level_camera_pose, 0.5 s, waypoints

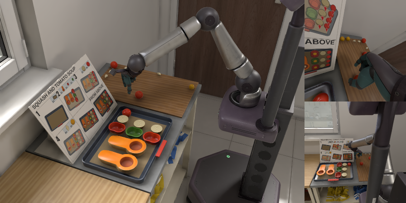R -112 989 1324, 0 100 0, -37 0 93, 28, tips 15 17 124, 15 77 125, 6 43 74, -10 40 66, -22 39 60. Base. Camera 1080, 1 63 78, 100 -1 0
R472747581500600500463500593028t500500500i500500500m500500500r500500500l500500500 B500500500

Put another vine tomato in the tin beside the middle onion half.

R472749629500600500510500599028r500500499l501500499
